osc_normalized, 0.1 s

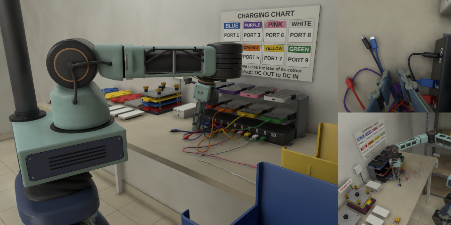R 531 238 25, -12 17 -98, 80 60 1, 18. Base. Camera -117 -689 417, 47 84 -28, 87 -50 -3

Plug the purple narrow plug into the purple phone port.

[0.017, -0.023, 0.000, 0.000, 0.000, 0.000, 0.73, 0.000, 0.000, 0.000]
